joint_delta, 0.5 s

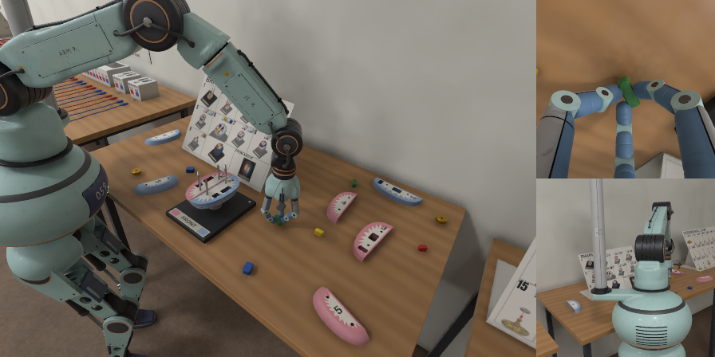R joints 10 58 75 1 42 -148, 586 -111 31, 0 0 -100, -73 68 0, 13, tips 0 -12 145, 15 8 147, -12 5 145. Torso joints 311. Base. Camera 446 -705 598, 14 80 -58, 99 -14 4

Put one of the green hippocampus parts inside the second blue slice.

R489356646499495692487t500502500i490495495m505502499 B500500500
